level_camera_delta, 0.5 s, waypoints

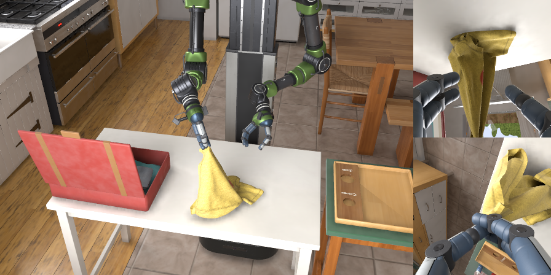R -18 909 1301, 30 86 -41, -14 47 87, 0, tips 0 3 142, 12 -4 144, -12 8 146. L 181 1066 1523, -38 67 -64, 77 -14 -62, 57, tips 0 38 145, 12 -37 147, -12 -36 147. Base. Camera 1232, -1 56 83, 100 1 0

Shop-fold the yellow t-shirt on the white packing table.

R500500500t500523483i500482489m500478488 L451543521497491520500t500500500i500500500m500500500 B500500500
